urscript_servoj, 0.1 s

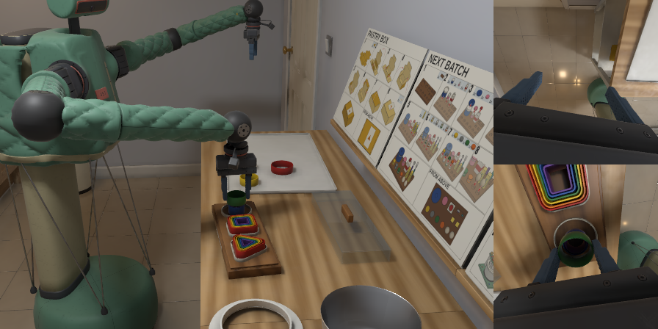R joints 108 66 -116 108 -86 79 -68, 718 -437 86, 0 -1 -100, -95 -32 0, 56. L joints 99 82 -78 106 -83 109 -155, 630 608 315, 0 0 -100, 0 -100 0, 110. Torso joints 602. Base. Camera 930 -1704 704, -13 92 -38, 99 14 0
servoj([1.8890, 1.1561, -2.0287, 1.8906, -1.5091, 1.3738, -1.1924]) # right
rq_move(126) # right
servoj([1.7300, 1.4283, -1.3677, 1.8427, -1.4508, 1.9067, -2.7037]) # left
rq_move(0) # left
set_torso([0.602])
set_base([0.000, 0.000, 0.0000])

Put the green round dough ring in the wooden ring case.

servoj([1.8841, 1.1546, -2.0290, 1.8898, -1.5114, 1.3697, -1.1914]) # right
rq_move(148) # right
set_base([0.000, 0.000, 0.0005])
